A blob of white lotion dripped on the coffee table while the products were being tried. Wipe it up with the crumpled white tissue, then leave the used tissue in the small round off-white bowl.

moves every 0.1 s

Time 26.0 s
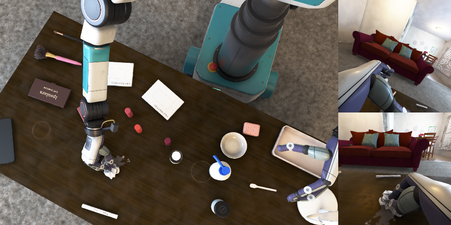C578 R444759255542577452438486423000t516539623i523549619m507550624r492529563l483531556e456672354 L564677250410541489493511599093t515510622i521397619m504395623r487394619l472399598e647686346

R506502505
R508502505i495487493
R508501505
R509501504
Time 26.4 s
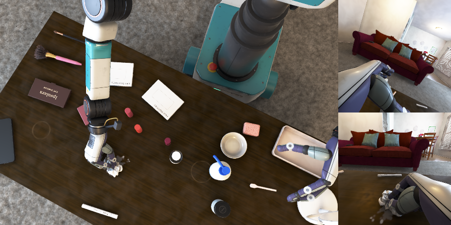C578 R446759257542577452438486423000t517539623i524549619m507550624r492529563l483531556e456673357 L564677250410541489493511599093t515510622i521397619m504395623r487394619l472399598e647686346

R508499504
R506489503
R501477501t503533482i495489495m497482490
R498469501t501525488i496492497m497486493
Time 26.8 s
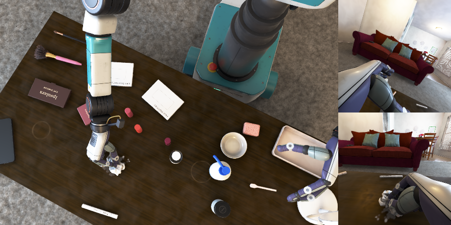C578 R448754258542577452438487423000t517539623i525549619m507550624r492529563l483531556e454671362 L564677250410541489493511599093t515510622i521397619m504395623r487394619l472399598e647686346

R498468501t502527487m498485492
R498472501t502530485i495491496m497484491
R498479501t503533482i496488494m497482489
R499489501t504536479i496486493m497481488
